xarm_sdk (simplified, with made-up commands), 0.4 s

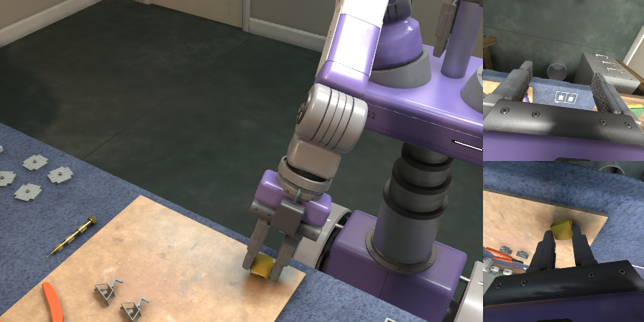R 679 -77 933, 40 -16 -90, -25 93 -27, 29. L 399 83 1171, 0 0 -100, 0 100 0, 94. Camera 1093 144 1493, -66 -41 -63, -53 85 0
right.set_servo_cartesian([678.7, -76.9, 933.3, -163.1, 19.3, -159.1])
right.set_gripper_position(266)
left.set_servo_cartesian([399.4, 83.1, 1171.3, -180.0, 0.0, -180.0])
left.set_gripper_position(850)

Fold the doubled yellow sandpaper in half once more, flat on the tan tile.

right.set_servo_cartesian([679.1, -85.4, 928.5, -163.8, 19.4, -159.4])
right.set_gripper_position(212)
left.set_servo_cartesian([399.4, 83.1, 1171.2, -180.0, 0.0, -180.0])
